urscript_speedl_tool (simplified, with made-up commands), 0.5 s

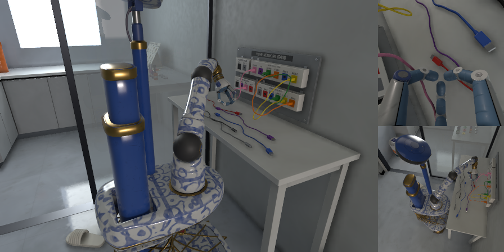R 232 395 1246, 41 79 -45, -53 61 58, 13, tips 0 -14 132, 13 7 133, -13 7 132. Base. Camera 443, 0 39 92, 100 1 0

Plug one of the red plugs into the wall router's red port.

speedl(in_tool([0.002, -0.011, 0.031, 0.00, -0.01, -0.02]), a=5)
rq_move(222)
set_thumb([0.000, -0.006, 0.000])
set_index([0.004, 0.002, 0.000])
set_middle([-0.004, 0.002, 0.000])
set_base([0.000, 0.000, 0.000])
